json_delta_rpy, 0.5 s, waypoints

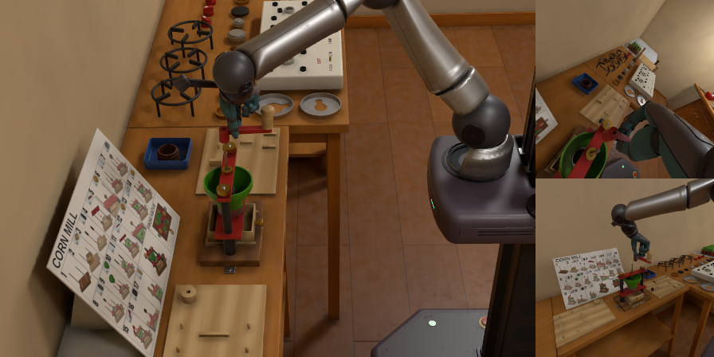R 568 -3 280, 1 0 -100, 4 -100 0, 8, tips 13 35 125, 22 58 127, 8 59 125, -10 40 66, -22 39 59. Base. Camera 390 1398 1279, 6 -78 -63, -100 -4 -5

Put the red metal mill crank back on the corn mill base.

{"arm": {"position": {"x": -7.5, "y": 17.5, "z": -3.0}, "rotation": {"roll": 0.4, "pitch": 0.1, "yaw": -3.7}, "grip": 0.00, "thumb": {"thumb_x": 5.6, "thumb_y": 29.5, "thumb_z": -11.8}, "index": {"index_x": -1.2, "index_y": -10.5, "index_z": -3.4}, "middle": {"middle_x": -1.2, "middle_y": -9.1, "middle_z": -4.2}, "ring": {"ring_x": 0.0, "ring_y": -0.1, "ring_z": 0.0}, "little": {"little_x": 0.1, "little_y": -0.4, "little_z": -0.4}}, "base": {"forward": -0.2, "left": -0.1, "turn_left": 0.0}}
